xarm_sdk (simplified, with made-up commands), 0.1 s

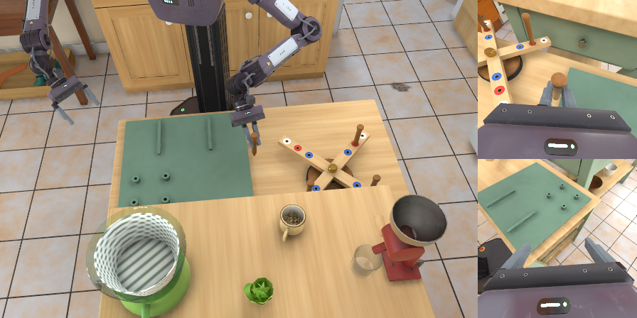R 528 -273 189, 31 64 -71, 92 -38 6, 110. L 520 356 160, 64 41 -64, 54 -84 0, 17. Camera 1347 530 1268, -55 -16 -82, -23 97 -3
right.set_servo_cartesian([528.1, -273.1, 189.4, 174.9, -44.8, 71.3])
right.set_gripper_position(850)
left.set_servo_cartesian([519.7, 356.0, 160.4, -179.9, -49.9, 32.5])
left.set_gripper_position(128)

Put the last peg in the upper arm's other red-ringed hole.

right.set_servo_cartesian([528.2, -273.0, 189.6, 174.8, -44.8, 71.3])
left.set_servo_cartesian([492.5, 397.9, 160.8, -179.9, -49.8, 38.7])
left.set_gripper_position(4)
